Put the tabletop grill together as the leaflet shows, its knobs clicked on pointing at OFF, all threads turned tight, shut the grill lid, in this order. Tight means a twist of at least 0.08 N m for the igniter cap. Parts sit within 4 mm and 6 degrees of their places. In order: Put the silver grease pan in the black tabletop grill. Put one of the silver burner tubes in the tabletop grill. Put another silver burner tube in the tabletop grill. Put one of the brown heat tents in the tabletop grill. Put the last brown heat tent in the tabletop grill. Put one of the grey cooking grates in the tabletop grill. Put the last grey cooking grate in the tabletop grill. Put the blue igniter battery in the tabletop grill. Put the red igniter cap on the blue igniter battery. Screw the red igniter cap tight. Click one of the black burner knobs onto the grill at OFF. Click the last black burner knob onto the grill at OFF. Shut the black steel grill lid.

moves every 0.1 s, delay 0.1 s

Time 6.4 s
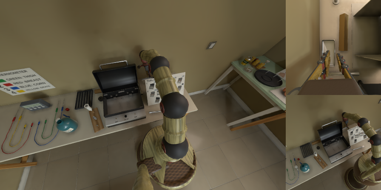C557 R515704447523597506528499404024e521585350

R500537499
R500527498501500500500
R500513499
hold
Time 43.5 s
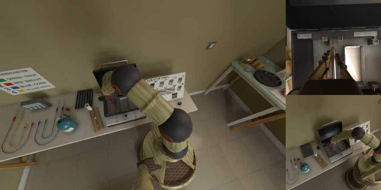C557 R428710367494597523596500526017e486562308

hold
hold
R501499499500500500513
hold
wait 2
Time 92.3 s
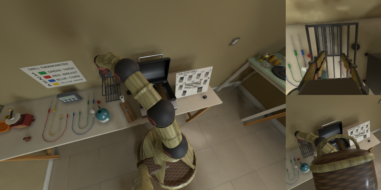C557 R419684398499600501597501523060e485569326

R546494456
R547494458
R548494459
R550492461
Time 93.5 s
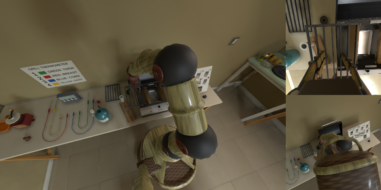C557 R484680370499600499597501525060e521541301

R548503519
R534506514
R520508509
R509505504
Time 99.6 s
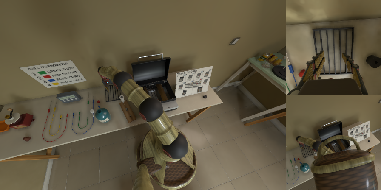C557 R408719409500600500597500523067e473601339

hold
R503511498
R504522497
R505526496
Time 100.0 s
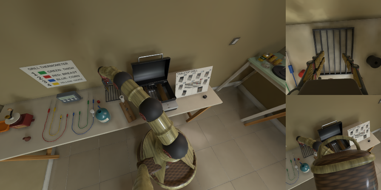C557 R408721409500600500597500523067e472602340

R503517498
R503508498
hold
hold
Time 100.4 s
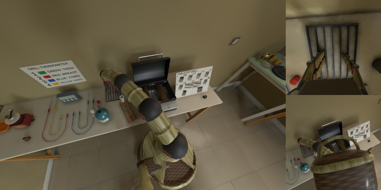C557 R410730408500600500597500523067e472607340

R501497499500500500460
R501498499500500500460
R501498499500500500460
hold
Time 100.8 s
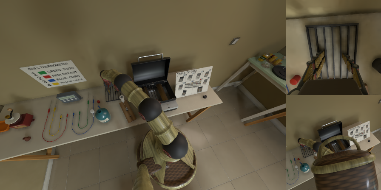C557 R409730408500600500597500523067e472607340

hold
R502498499500500500460
R501498499500500500460
R501498499500500500490
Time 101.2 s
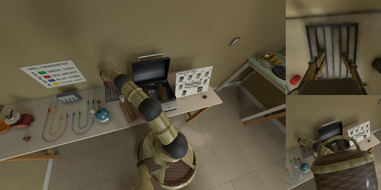C557 R410730408500600500597500523060e472607340

R501498499500500500490
R502498499500500500490
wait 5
R501482499
R501463499
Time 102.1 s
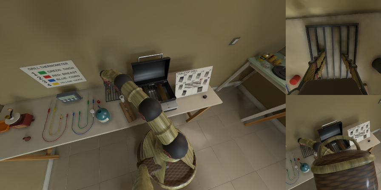C557 R410730408500600500597500523060e472607341

R500441500501500501500
R502430498
R505428496
R508430493
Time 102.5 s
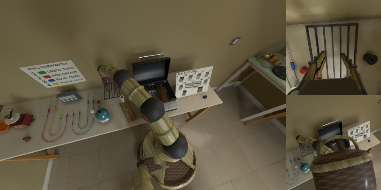C557 R410715407500600500597500523060e475594336

R516438485
R524445476
R535461464
R542475457
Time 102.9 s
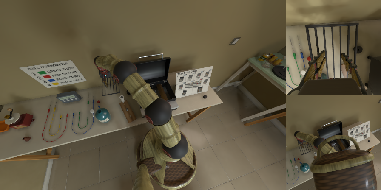C557 R416687401500600501597500523060e483574329

R547488454499499499500
R548492456
R549495458
R551495460499499499500
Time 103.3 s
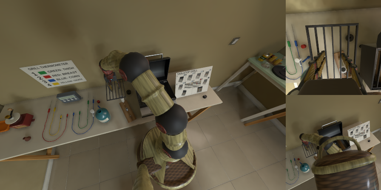C557 R434682384499600501597500524060e494556316

R554494462
R557494465
R559494472499499499500
R561495480
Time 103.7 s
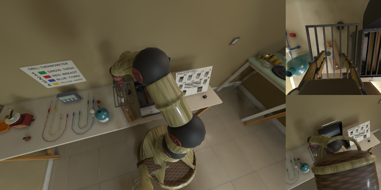C557 R455681369499600501597500525060e508545304

R563495492499499499500
R564496503
R564497512
R563498517499500499500
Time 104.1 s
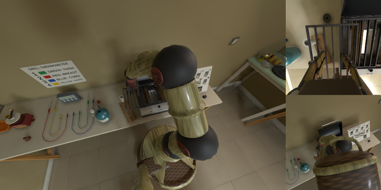C557 R481680366499600501596501527060e521540298

R563497520
R563498521
R563498522
R562498523
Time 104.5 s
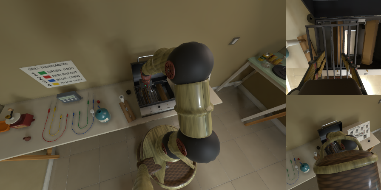C557 R506681373499600500596501527060e529539300

R562498524
R561499524501501499500
R557499523
R550499521
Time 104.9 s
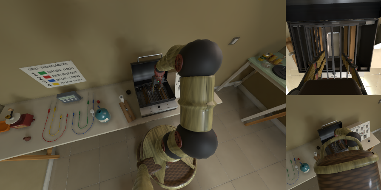C557 R531682383499600499596501527060e537541306

R536504514
R521508508
R509505503
hold
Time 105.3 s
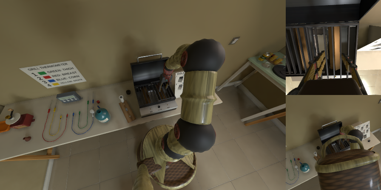C557 R546685389499600500596501526060e542544312

hold
hold
hold
hold
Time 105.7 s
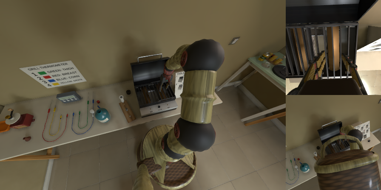C557 R547685390500600500596500526060e543544312

R499497500
R498497500
hold
hold
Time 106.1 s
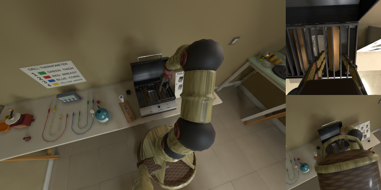C557 R546685390500600500596500526060e543544313

hold
R501501500500501499500
R501507502
R500509501
R500508500500500500500
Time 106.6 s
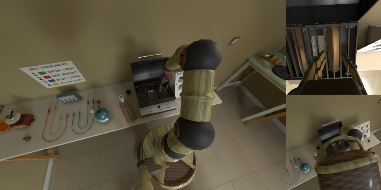C557 R546687391501600500597499525060e543546315

R500507499
R500507498
R500503498
hold
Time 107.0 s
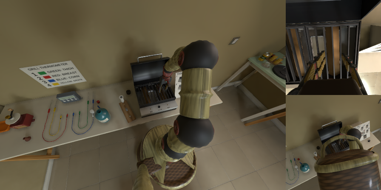C557 R546692391501600500597499525060e543548317

hold
R500496499
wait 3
R499499499500500500510
hold
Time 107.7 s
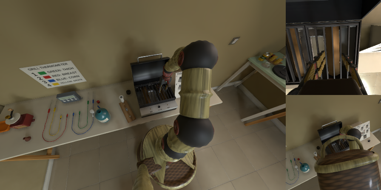C557 R547692391501600500597499525060e543548317

hold
hold
hold
hold
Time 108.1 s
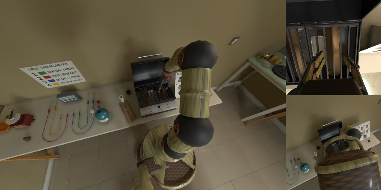C557 R546692391501600500597499525070e543548318

R500498498
hold
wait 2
R500483498501500500466
R501468497504500500500
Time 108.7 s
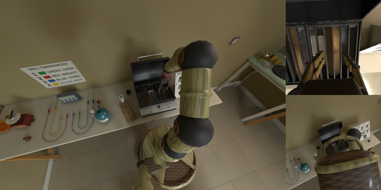C557 R546692391501600500597499525070e543548318

R502467493513500500500
R502479490521500499500
R500486497522500499500
R498488508517500499500
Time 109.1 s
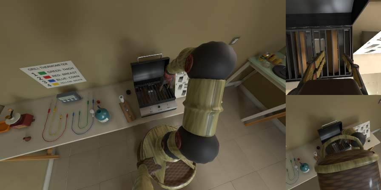C557 R547681389501598521597493525063e542540302

R498494510509500499500
hold
R500499500
hold
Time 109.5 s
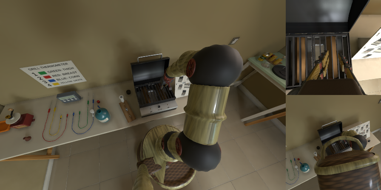C557 R546679393502595532597490524036e542539297

hold
hold
hold
R501499498
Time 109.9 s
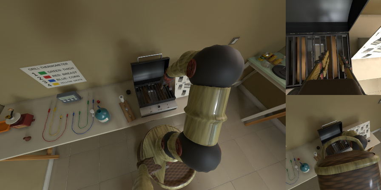C557 R546679392502595532597490524036e542539296

hold
hold
hold
B500498500
B500493500
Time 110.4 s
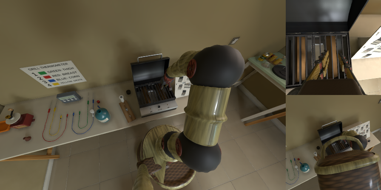C557 R547679392502595532597490524036e542539296

B499485500
B499477500
B498470500
B498463500
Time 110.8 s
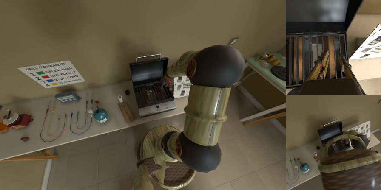C557 R548679392502595532597490524036e543539297

B497456500
B497450500
B497445500
B497441500
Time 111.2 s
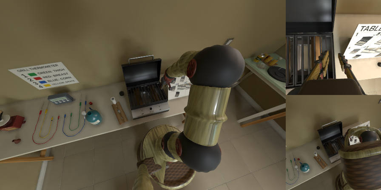C557 R547679392502595532597490524036e543539296

B497438500
B496436500
B496434500
B496434500
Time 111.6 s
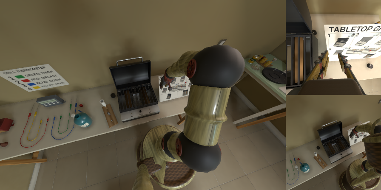C557 R547679392502595532597490524036e542539296

B497436500
B497438500
B497441500
B497446500
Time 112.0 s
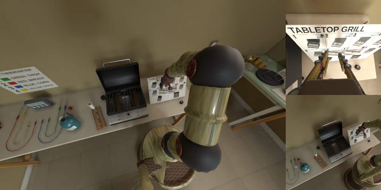C557 R546679392502595532597490524036e544539297

B497451500
B497456500
B498462500
B498470500
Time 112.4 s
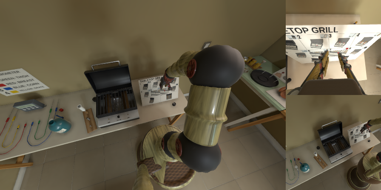C557 R546679392502595532597490524036e543539296

B499478500
B499485500
hold
hold
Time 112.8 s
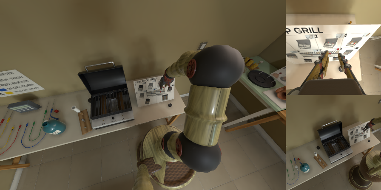C557 R546679392502595532597490524036e540539296

hold
hold
hold
R506485507
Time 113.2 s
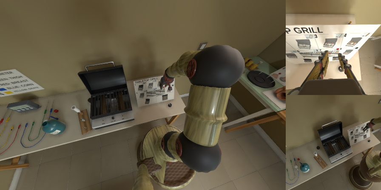C557 R547679392502595532597490524036e542539296

R510470516
R515457527501501499500
R517454534501501499500
R517457543501502500500
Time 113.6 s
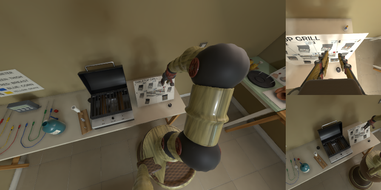C557 R550669398502595532597490523036e542537295

R517466548501502500500
R517484554500503500500
R516502556497502501500
R517518555494501501500
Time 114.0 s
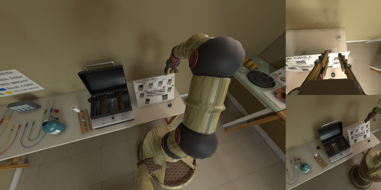C557 R557656419503594533597490520036e545538305

R518526552492500501500
R518529545491499500500
R518528540491499500500
R516529536491499501500
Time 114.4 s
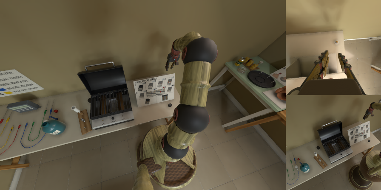C557 R563664438502598522598494521036e550553331

R515532534491498501500
R514538531491498501500
R511547524493499500500
R507555516496499500500
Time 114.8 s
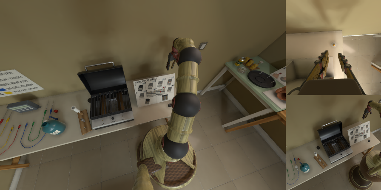C557 R570680455500600505597499524036e555576353

R503554508499499500500
R501547503500500500500
R500536499
R499525498
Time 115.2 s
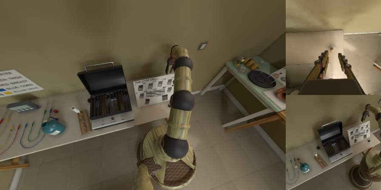C557 R572702460499600499597501525036e557596362

R499511498
hold
hold
hold
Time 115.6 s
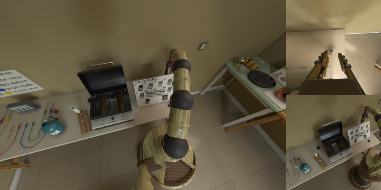C557 R572710460500600500597500525036e557599363

hold
hold
R499498500
hold
hold
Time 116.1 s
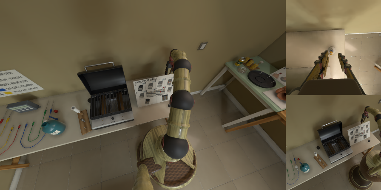C557 R572710460500600500597500525036e557599364

hold
R496509497
R493520496
R492524495500500499500
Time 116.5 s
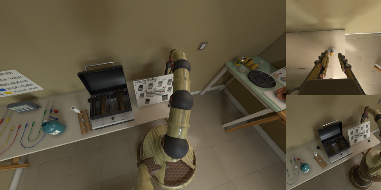C557 R572711461500600500597500525036e557600364

R495517497
R497508497
hold
hold
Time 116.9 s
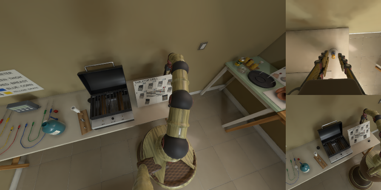C557 R570719459501600500597500525036e556604365

R499497498500500500464
hold
hold
hold
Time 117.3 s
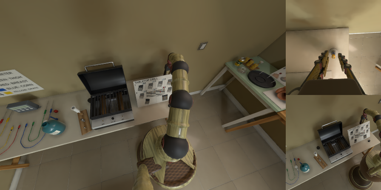C557 R570719460500600500597500525036e556604365

R499498498
Re499515499
Re500516499
hold
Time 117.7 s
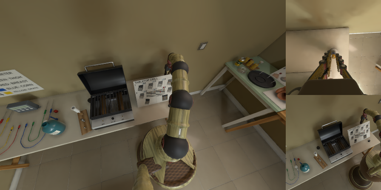C557 R570719459500600500597500525013e556604364

hold
hold
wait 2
R500481498
R500464498
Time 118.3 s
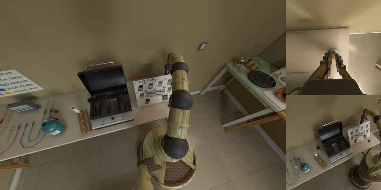C557 R570719459500600500597500525012e556605364

R499445499
R498439496
R495434495500500500500
R491436491501500501500
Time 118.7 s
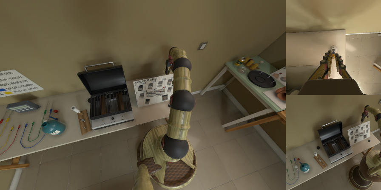C557 R570701459501600501597499525012e555593360

R484439485502500501500
R477443479503500501500
R469449472503500501500
R463457466504500501500
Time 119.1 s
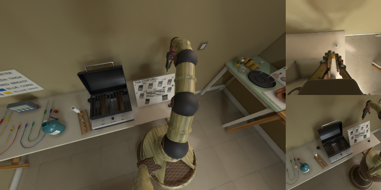C557 R564676454500600504597499525012e552574350

R458466463505500502500
R455473461505500502500
R455476460505500502500
R455478459505500502500
